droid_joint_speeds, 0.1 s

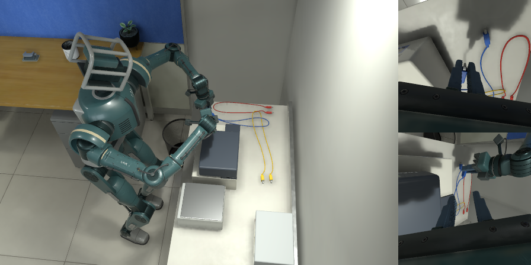R joints 83 12 -71 79 110 -71 34, 456 122 275, -20 69 -70, -41 59 70, 32. L joints 35 69 -42 124 65 -86 30, 398 303 97, 21 -2 -98, 29 96 4, 11. Torso joints 395. Base. Camera 823 -989 1680, -22 57 -79, 95 30 -4

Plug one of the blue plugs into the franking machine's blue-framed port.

[-0.02, -0.75, 0.01, -1.09, 0.22, -0.38, -0.35, 0.71, 0.03, 0.13, 0.07, 0.10, 0.05, 0.25, -0.64, 1.00, 0.001, 0.000, 0.000, 0.00]
